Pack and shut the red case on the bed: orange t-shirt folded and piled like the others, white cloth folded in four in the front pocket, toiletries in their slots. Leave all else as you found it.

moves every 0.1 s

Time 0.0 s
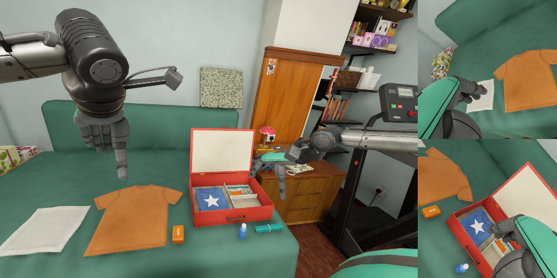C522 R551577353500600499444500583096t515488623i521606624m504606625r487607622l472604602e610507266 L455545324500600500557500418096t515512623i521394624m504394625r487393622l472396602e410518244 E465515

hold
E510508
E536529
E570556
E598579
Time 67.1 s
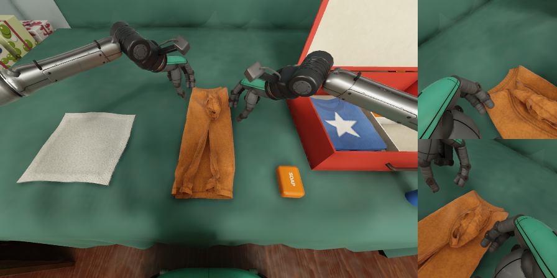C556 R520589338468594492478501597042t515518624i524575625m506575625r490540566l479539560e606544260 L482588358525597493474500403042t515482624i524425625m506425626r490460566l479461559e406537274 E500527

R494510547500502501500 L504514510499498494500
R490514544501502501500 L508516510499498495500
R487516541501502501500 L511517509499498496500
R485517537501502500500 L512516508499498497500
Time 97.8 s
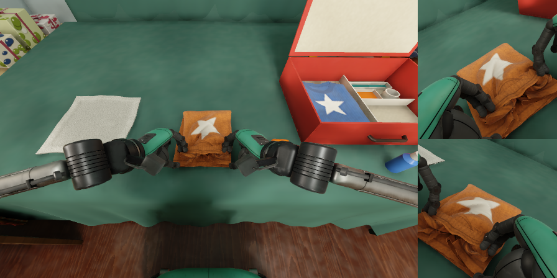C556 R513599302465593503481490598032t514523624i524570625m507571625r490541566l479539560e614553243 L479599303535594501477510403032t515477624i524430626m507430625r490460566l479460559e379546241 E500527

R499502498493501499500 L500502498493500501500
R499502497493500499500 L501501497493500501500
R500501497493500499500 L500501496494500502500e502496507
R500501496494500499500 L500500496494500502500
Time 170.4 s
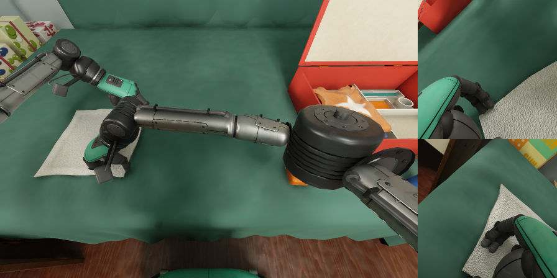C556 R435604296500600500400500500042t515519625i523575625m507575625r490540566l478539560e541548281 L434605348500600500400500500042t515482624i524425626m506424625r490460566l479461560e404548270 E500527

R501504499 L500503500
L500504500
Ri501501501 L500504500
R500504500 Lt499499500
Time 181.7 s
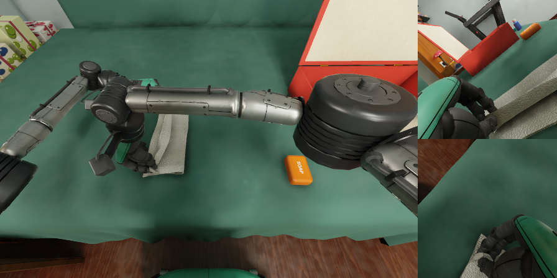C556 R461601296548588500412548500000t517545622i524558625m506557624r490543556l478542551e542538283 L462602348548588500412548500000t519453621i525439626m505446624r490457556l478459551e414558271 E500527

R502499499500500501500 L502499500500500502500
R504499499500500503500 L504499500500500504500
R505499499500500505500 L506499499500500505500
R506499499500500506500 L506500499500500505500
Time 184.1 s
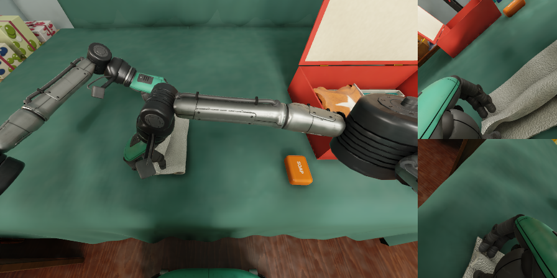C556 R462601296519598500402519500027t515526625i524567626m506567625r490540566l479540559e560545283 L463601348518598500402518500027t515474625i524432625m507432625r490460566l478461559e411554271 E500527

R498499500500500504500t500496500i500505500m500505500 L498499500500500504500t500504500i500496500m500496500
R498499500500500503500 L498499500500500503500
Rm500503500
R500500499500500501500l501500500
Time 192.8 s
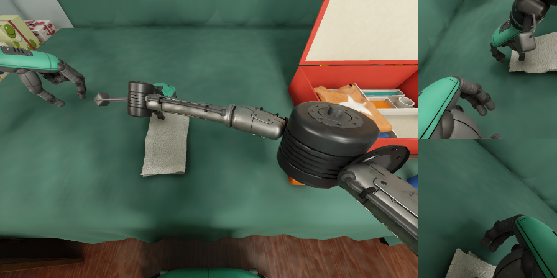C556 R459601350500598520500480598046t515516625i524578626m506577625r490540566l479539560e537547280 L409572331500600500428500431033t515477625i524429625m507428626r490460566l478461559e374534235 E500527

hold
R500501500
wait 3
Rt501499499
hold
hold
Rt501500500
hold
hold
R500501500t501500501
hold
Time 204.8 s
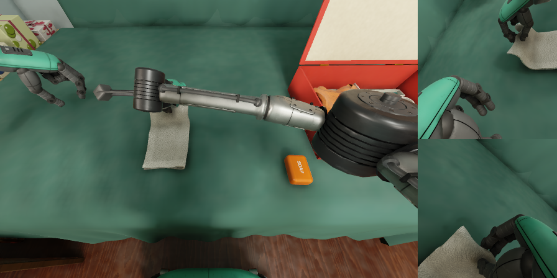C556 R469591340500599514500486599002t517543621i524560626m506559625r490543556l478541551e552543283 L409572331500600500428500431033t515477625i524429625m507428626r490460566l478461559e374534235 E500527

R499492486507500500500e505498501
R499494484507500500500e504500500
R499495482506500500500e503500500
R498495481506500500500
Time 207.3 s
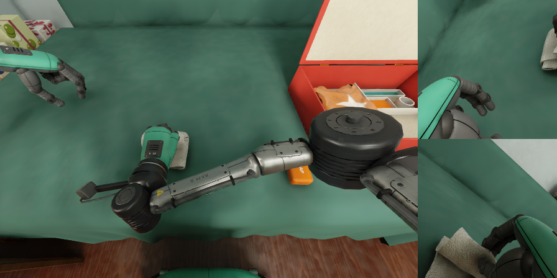C556 R468594311500584554500446584001t517544621i523561626m506559625r490543556l478541551e549551281 L409572331500600500428500431033t515477625i524429625m507428626r490460566l478461559e374534235 E500527

R499509490502500500500e495503498
R500509491
R500507493501500500500
hold
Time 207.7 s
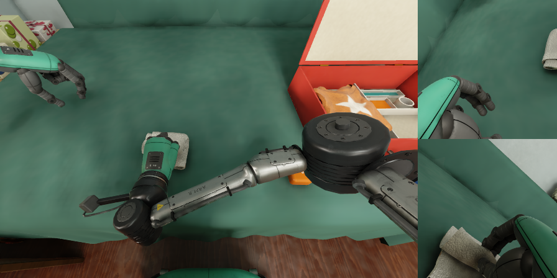C556 R467599307500583557500443583001t517544621i523561626m506559625r490543556l478541551e548553280 L409572331500600500428500431033t515477625i524429625m507428626r490460566l478461559e374534235 E500527

R500501499
hold
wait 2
R500499499498500500500t502522490i498482493m499485493
R500499498496500500500t500509497i499489496m499492496r500498504l500500502
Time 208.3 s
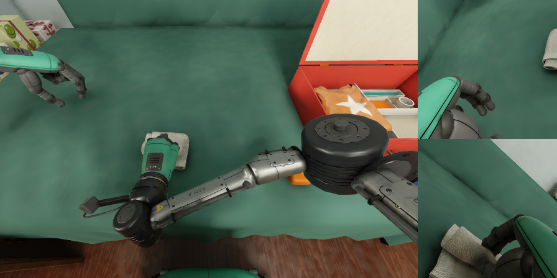C556 R467599307501583556500444583001t517544621i523561626m506559625r490543556l478541551e548553280 L409572331500600500428500431033t515477625i524429625m507428626r490460566l478461559e374534235 E500527

R500499498494500500500t499494502i500497499m500499499r500496506l500499503
R500499498494500500500t498489503i500500499m500502500r500498505l500498505
R500499498493500501500t498487503i500503500m501504500r500500503
R500499498492500500500t498491502i500503500r500500502
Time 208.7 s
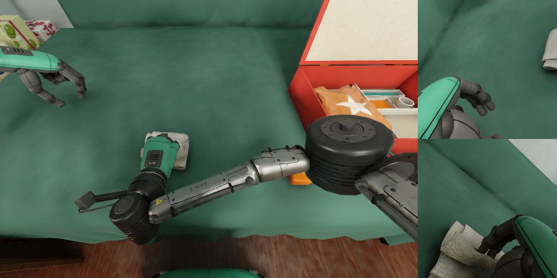C556 R467599306500588547500453588017t515531625i524562625m506563625r490540562l478539556e549553280 L409572331500600500428500431033t515477625i524429625m507428626r490460566l478461559e374534235 E500527

R500499498492500500500t499493500i500505500m500505500r500500502l501500502
R500499497492499500500t500499500i500501500m500501500r500500502
R500498497492499500500t500497499i500504500m500504500r500500502l501500502e504497502
R500498498492500500500t500499500i500502500m500502500r500500502
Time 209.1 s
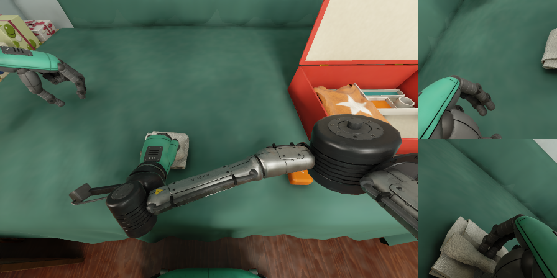C556 R467598304500593536500464593025t515527625i524566625m506566625r490540565l479539558e551553280 L409572331500600500428500431033t515477625i524429625m507428626r490460566l478461559e374534235 E500527

R500499498493500500500t500496500i500505500m500505500l500500501
R501499498493500500500t500499500i500502500m500502500l500500501
R500499498494500501500t500496500i500505500m500504500
R500499499495500501500i500503500m500503500
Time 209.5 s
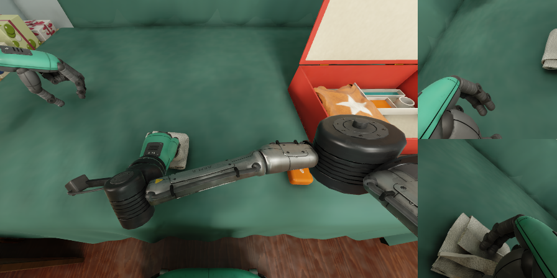C556 R467598303500596528500472596031t515524625i524570625m506570625r490540566l479539559e552553280 L409572331500600500428500431033t515477625i524429625m507428626r490460566l478461559e374534235 E500527

R500500499497500500500
hold
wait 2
R500499500
R500499501497500500500
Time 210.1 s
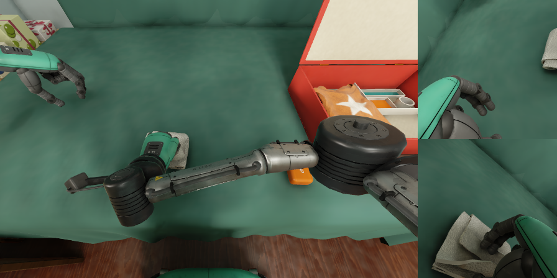C556 R467599303500597525500475597035t514522625i524572625m506572625r490540566l479539560e552553280 L409572331500600500428500431033t515477625i524429625m507428626r490460566l478461559e374534235 E500527

R501499503491500500500
R501500504486500500500
R501500504483500500500e503498501
R501500503483500500500
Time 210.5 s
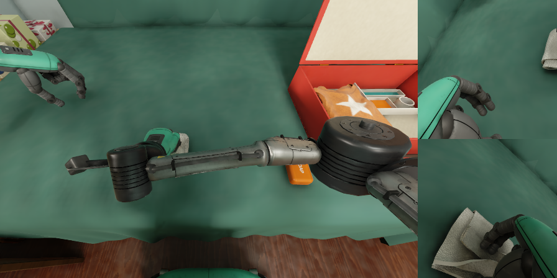C556 R467599303500599511500489599035t514522625i524572625m506572625r490540566l479539560e554553280 L409572331500600500428500431033t515477625i524429625m507428626r490460566l478461559e374534235 E500527

R501500502485500500500
R501500501488500500500
R501500500492500500500
R500501499496500500500
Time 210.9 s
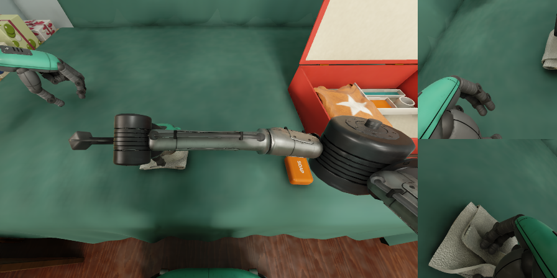C556 R468599304500600491500509600036t514522625i524572625m506573625r490540566l479539560e554553280 L409572331500600500428500431033t515477625i524429625m507428626r490460566l478461559e374534235 E500527

R500501497497500500500
R500501495
R500500494499500499500
R500500494499500499500
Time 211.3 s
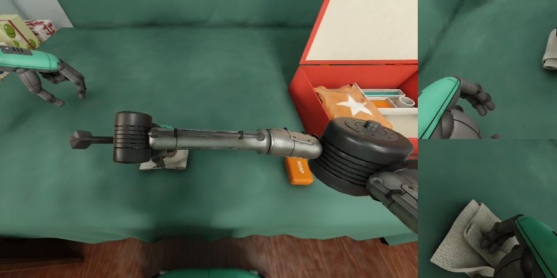C556 R468599302500599487500513599036t514522625i524573626m507573626r490540566l479539560e554554280 L409572331500600500428500431033t515477625i524429625m507428626r490460566l478461559e374534235 E500527

R500500494499500500500
R500501494
R500501493499500500500
R500500493m499498500
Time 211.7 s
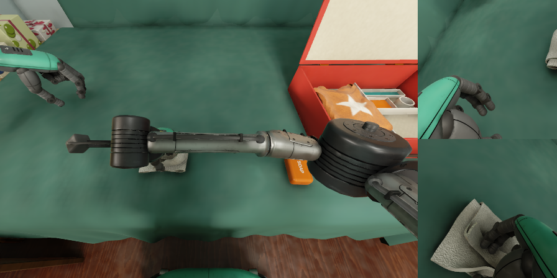C556 R468599300500599486500514599036t514522625i524573626m507573626r490540566l479539560e553554279 L409572331500600500428500431033t515477625i524429625m507428626r490460566l478461559e374534235 E500527

R500500493499500500500m499498499
R500501494
R500501494i500498499
R500500493m500499500
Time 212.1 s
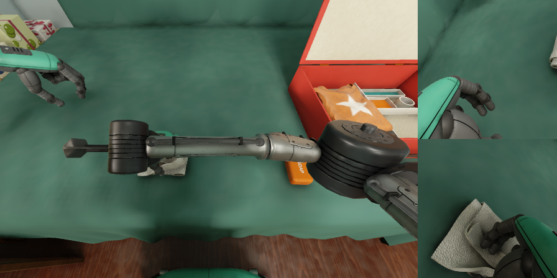C556 R468599298500599486500514599036t514522625i524573626m506572625r490540566l479539560e553555279 L409572331500600500428500431033t515477625i524429625m507428626r490460566l478461559e374534235 E500527

R500500493
R500500494i500499500
R500500496
Rm501500500
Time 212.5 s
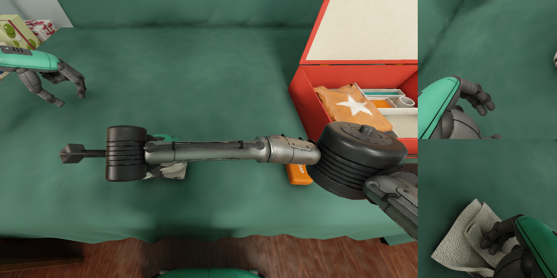C556 R468599295500599486500514599036t514522625i524572625m506572625r490540566l479539560e553556279 L409572331500600500428500431033t515477625i524429625m507428626r490460566l478461559e374534235 E500527

hold
Ri500499501
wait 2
R500497501
R500494502501500500500e500494502
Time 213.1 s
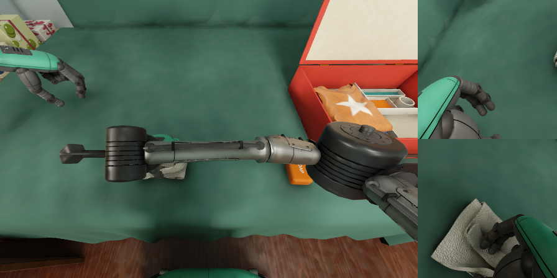C556 R468599295500599485500515599036t514522625i524572626m507572625r490540566l479539560e553555279 L409572331500600500428500431033t515477625i524429625m507428626r490460566l478461559e374534235 E500527

R500492503502500500500
R500492504503500500500t501504500i500495500m500498501
R500494505503500501500t501506500i500493500m500492501
R500496506503500501500i500493499m500495500
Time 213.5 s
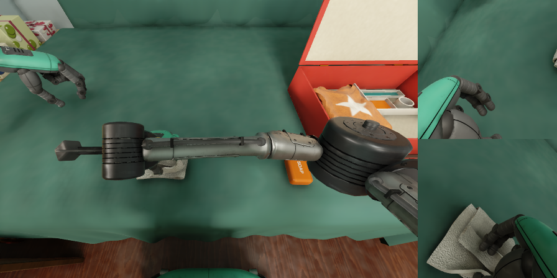C556 R468596297500599489500511599028t515525625i524567626m507569626r490540566l479539560e553554280 L409572331500600500428500431033t515477625i524429625m507428626r490460566l478461559e374534235 E500527

R501499508503500500500t500505500i500495500m500494500
R501500509504500499500t500505500i500497500m500496500
R501501510504500500500t500506498i500497499m499496498
R501501510503500500500t501518494i499490497m499490496r500500497l500500498
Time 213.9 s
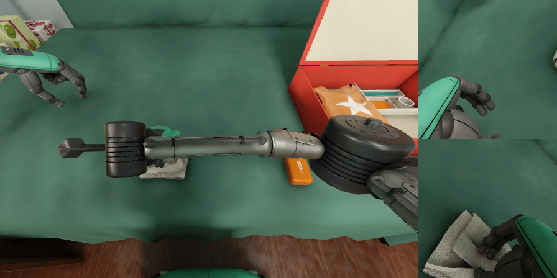C556 R468596300500600493500507600017t515530625i524562626m507563626r490540566l479539560e554553280 L409572331500600500428500431033t515477625i524429625m507428626r490460566l478461559e374534235 E500527

R501502510503500500500t502522492i498488496m499489495
R501501508t501514496i499492498m500493498r500500497l501500497
R501501505502500500500t499488504i501508502m501507503r500500502l500500502
R500500502t499486505r500500502l500500502
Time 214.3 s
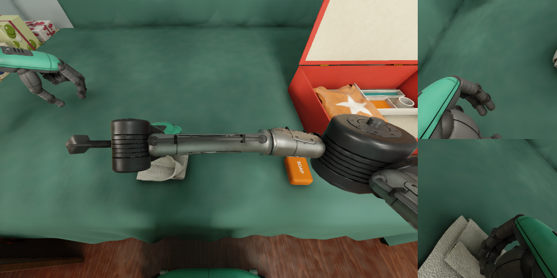C556 R468597304500600497500503600000t516544621i523556624m506555623r491540563l479539557e554553280 L409572331500600500428500431033t515477625i524429625m507428626r490460566l478461559e374534235 E500527

hold
Rm500502501r500500501
hold
hold
R501503500
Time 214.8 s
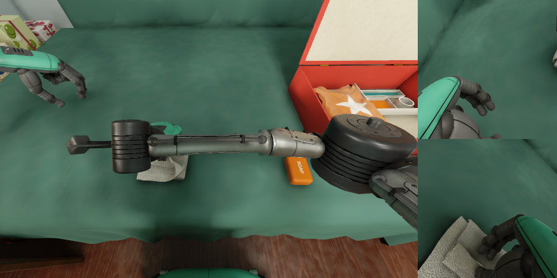C556 R468597304500600498500502600015t515532625i524562625m507562625r491540566l479539559e554553280 L409572331500600500428500431033t515477625i524429625m507428626r490460566l478461559e374534235 E500527

R501506501
R501507501
R501506501
R501504501
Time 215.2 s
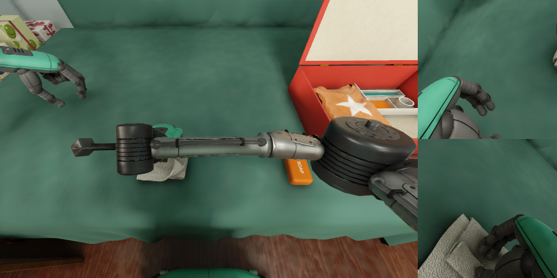C556 R469599305500600498500502600015t515532625i524562625m507562625r491540566l479539559e555554280 L409572331500600500428500431033t515477625i524429625m507428626r490460566l478461559e374534235 E500527

hold
R501500500
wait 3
R500501500
hold
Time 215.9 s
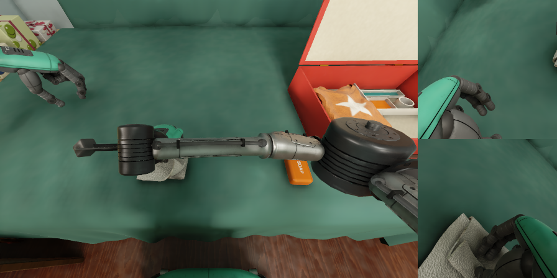C556 R469600305500600498500502600015t515532625i524562625m507562625r491540566l479539559e555554280 L409572331500600500428500431033t515477625i524429625m507428626r490460566l478461559e374534235 E500527

Rt499500499
R500501500
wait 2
Ri500499500
R500501500
hold
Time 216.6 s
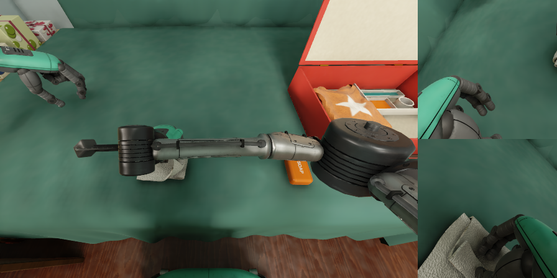C556 R469600305500600498500502600015t515531624i524561625m506562625r491540566l479539559e555554280 L409572331500600500428500431033t515477625i524429625m507428626r490460566l478461559e374534235 E500527

hold
hold
Rt500501501
Rm499501500
R501501500i500500501
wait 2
Rt500498500i500502500m500502501
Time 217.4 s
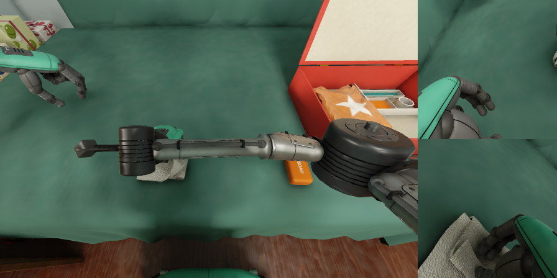C556 R469600305500600498500502600015t515532625i524561626m506562625r491540566l479539559e555554280 L409572331500600500428500431033t515477625i524429625m507428626r490460566l478461559e374534235 E500527

R500501499i500503500m501503501
R500501498i500503500
R500501497t500495500i500506499m501506500
R500501496i500504499m500504500
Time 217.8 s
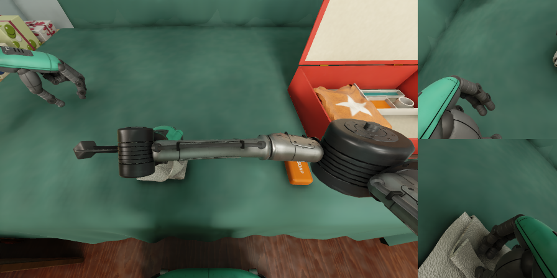C556 R469601304500600498500502600019t515531624i524565625m506565625r491540566l479539559e555554280 L409572331500600500428500431033t515477625i524429625m507428626r490460566l478461559e374534235 E500527

R500501496t500490500i500507499m500507500
R501501496
Rt499488500i500508500m500508500
R500501497t499490500i500507501m500508501
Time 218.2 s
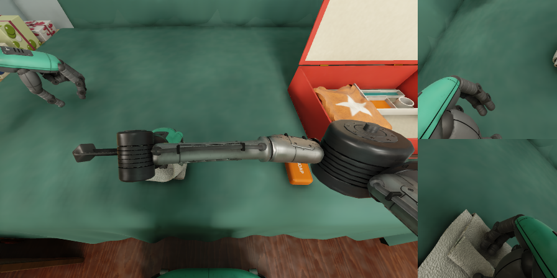C556 R469601303500600498500502600036t515521624i524572624m506571625r491540566l479539559e555555279 L409572331500600500428500431033t515477625i524429625m507428626r490460566l478461559e374534235 E500527

R500501497t500491500i499507501m500509501
R500501497t500493500i499508501m500509501
R500501498t501500500m500507500
R500501498t500501500i500507499m500508500
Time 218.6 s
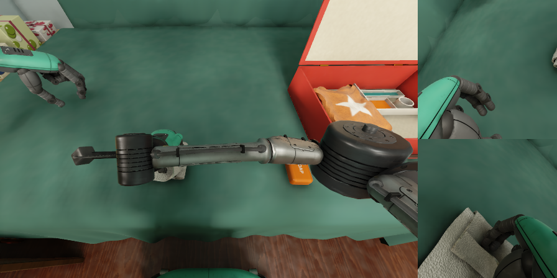C556 R469601302500600498500502600049t515515624i523578625m506579625r491540566l479539559e555555279 L409572331500600500428500431033t515477625i524429625m507428626r490460566l478461559e374534235 E500527

R500501497m500506500
R500501497t500498500i501507499m500507500
R500501497i501505500m500505500
R500501497t500496500i501506500m500505500
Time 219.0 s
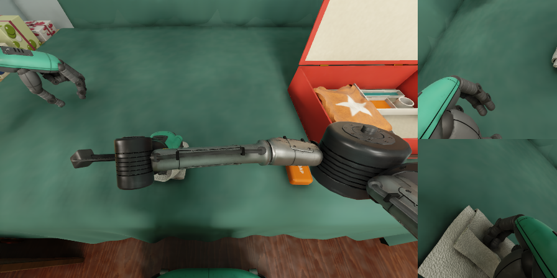C556 R469601301500600498500502600055t515514624i523584624m506585625r491540566l479539559e555556279 L409572331500600500428500431033t515477625i524429625m507428626r490460566l478461559e374534235 E500527

Ri501504501m500504501
R500501498t500495501i501505501m500505501
R500501497
R500501497t500496500i501505500m500505500
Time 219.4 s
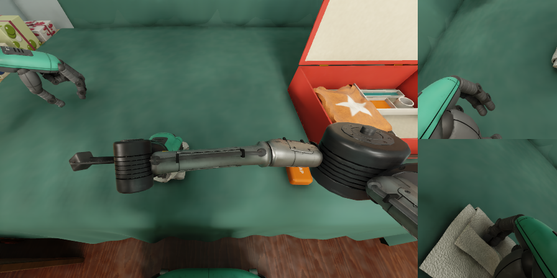C556 R469601300500600498500502600064t515509625i524588625m506588625r491540566l479539559e555556279 L409572331500600500428500431033t515477625i524429625m507428626r490460566l478461559e374534235 E500527

R500501497t500497500i501505500
R500501497t500495500i501506500m499506500
R500501497
R500501498m499503501
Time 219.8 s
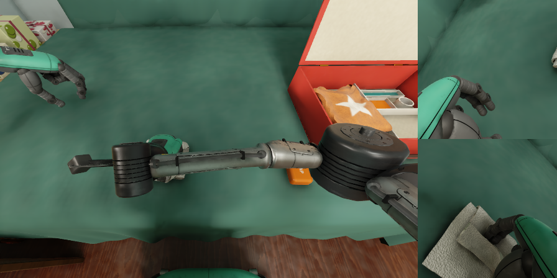C556 R469601298500600498500502600072t515505625i524592626m506592625r491540566l479539559e555556279 L409572331500600500428500431033t515477625i524429625m507428626r490460566l478461559e374534235 E500527

R500501499t501500500i500503500
Rt501506500i500497500m500496500r500500499
Rt501513499i499493500m500492499r500500497l500500497
Rt501520498i499489500m500489499
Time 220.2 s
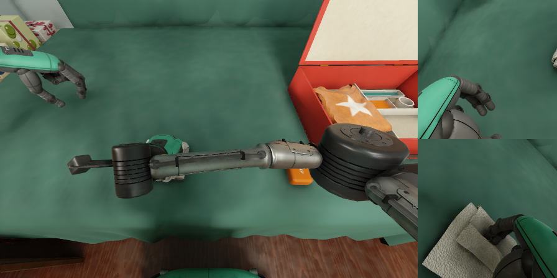C556 R469601298500600498500502600061t516513624i523589625m506589625r491540564l479539558e555556279 L409572331500600500428500431033t515477625i524429625m507428626r490460566l478461559e374534235 E500527

Rt500514499m500490500r500500497l501500497
Rt500507500i500491500m500492500r500500497l501501498
Rt499501500i500493500m500494500l501501498
Rt499499500i500494500m500495500r500500497l500500498
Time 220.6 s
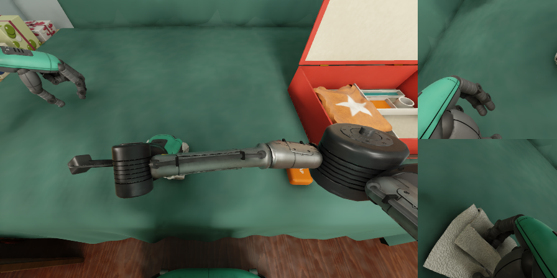C556 R469601298500600498500502600043t516523624i523582626m506581625r491540561l479540555e555556279 L409572331500600500428500431033t515477625i524429625m507428626r490460566l478461559e374534235 E500527

Rt500498500r499501498l500500498
Rt500498500
Rr499501501l500500501
Rt500498500r500501502l500500502
Rr500500503l500500502
Rl501500502
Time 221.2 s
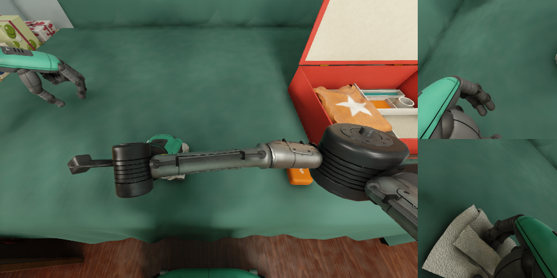C556 R469601298500600498500502600044t515521624i523580626m506579625r490541561l478540555e555556279 L409572331500600500428500431033t515477625i524429625m507428626r490460566l478461559e374534235 E500527

Rt500498501r500500502l501499502
R500499500500500500500r500500502
R500497499m500499500l500500501
R500494498r500500501l500500501
R500490498i501499500r500500501
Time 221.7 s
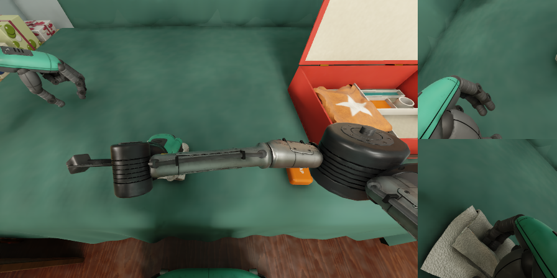C556 R469600298500600499500501600046t515518625i523579626m506578625r490541564l479539557e555556279 L409572331500600500428500431033t515477625i524429625m507428626r490460566l478461559e374534235 E500527

R500488499l500500501
R500487501499499500500t500499500m500500501r500500501
R500488503t500496500i500502500m500502501r500500501l500500501
R501489507499498500500t500494500i500503500m500503500r500500502
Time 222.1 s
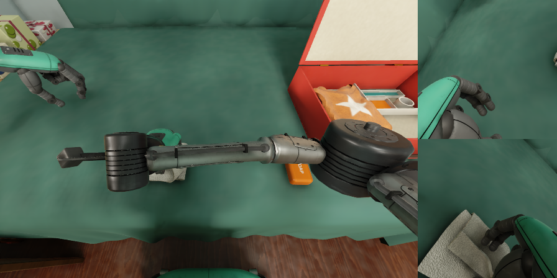C556 R469595298500600497499503600047t515517625i524579626m506579626r490541565l478539559e555554280 L409572331500600500428500431033t515477625i524429625m507428626r490460566l478461559e374534235 E500527

R501490513499496500500m500503500l501500501
R502491519499494501500t500497500
R503492522499493501500m500501500
R502493522499493500500e508490503
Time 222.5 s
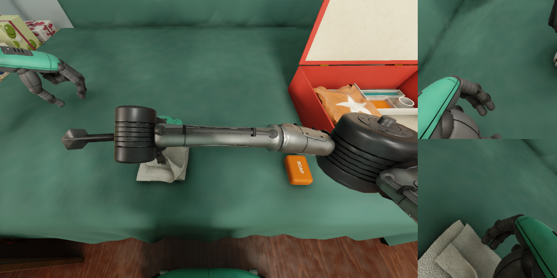C556 R470591306500600496491504600054t515512625i524581626m506582626r490541566l479539559e557552281 L409572331500600500428500431033t515477625i524429625m507428626r490460566l478461559e374534235 E500527

R502495521499493500500e506490503
R501496513
R501499505
R500499501500500500500
